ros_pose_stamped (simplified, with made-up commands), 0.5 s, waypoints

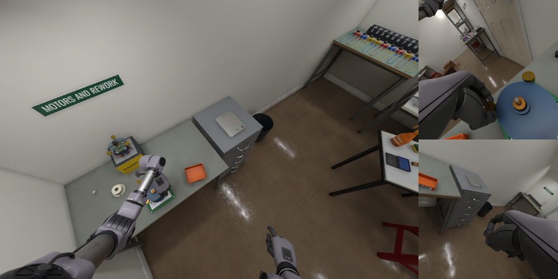R 231 -250 246, 0 0 -100, 100 0 0, 0, tips 32 78 94, 26 110 121, 5 41 64, -11 37 59, -27 36 54. L 308 338 105, -1 1 -100, 66 75 0, 17, tips 14 -31 124, 22 -62 126, 5 -63 125, -11 -40 64, -27 -38 57. Base. Camera 223 21 1019, 47 15 -87, 31 -95 0
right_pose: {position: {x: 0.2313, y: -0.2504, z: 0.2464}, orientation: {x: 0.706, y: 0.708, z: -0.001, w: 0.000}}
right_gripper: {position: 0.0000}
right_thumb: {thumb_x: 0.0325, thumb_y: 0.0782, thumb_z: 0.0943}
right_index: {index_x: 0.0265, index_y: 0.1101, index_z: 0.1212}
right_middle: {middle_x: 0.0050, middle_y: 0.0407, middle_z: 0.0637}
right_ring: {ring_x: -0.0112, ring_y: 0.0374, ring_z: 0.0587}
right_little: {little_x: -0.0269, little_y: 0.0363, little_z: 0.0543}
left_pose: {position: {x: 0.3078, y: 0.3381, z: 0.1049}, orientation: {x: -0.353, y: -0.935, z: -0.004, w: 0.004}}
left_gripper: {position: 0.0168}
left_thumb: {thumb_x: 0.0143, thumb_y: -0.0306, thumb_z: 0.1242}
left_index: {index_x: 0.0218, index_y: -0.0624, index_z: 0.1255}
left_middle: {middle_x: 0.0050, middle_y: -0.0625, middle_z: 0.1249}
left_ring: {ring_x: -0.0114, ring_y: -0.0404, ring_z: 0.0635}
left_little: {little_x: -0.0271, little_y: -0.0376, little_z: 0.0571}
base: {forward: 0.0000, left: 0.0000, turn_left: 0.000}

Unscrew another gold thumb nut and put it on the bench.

right_pose: {position: {x: 0.2311, y: -0.2498, z: 0.2463}, orientation: {x: 0.706, y: 0.708, z: -0.001, w: 0.000}}
right_thumb: {thumb_x: 0.0324, thumb_y: 0.0781, thumb_z: 0.0943}
right_index: {index_x: 0.0265, index_y: 0.1100, index_z: 0.1208}
right_middle: {middle_x: 0.0050, middle_y: 0.0401, middle_z: 0.0641}
right_ring: {ring_x: -0.0111, ring_y: 0.0379, ring_z: 0.0584}
right_little: {little_x: -0.0266, little_y: 0.0363, little_z: 0.0542}
left_pose: {position: {x: 0.3072, y: 0.3363, z: 0.1054}, orientation: {x: 0.169, y: -0.986, z: -0.002, w: 0.000}}
left_gripper: {position: 0.0018}
left_thumb: {thumb_x: 0.0166, thumb_y: -0.0485, thumb_z: 0.1185}
left_index: {index_x: 0.0208, index_y: -0.0516, index_z: 0.1218}
left_middle: {middle_x: 0.0050, middle_y: -0.0565, middle_z: 0.1221}
left_ring: {ring_x: -0.0114, ring_y: -0.0404, ring_z: 0.0592}
left_little: {little_x: -0.0271, little_y: -0.0376, little_z: 0.0544}
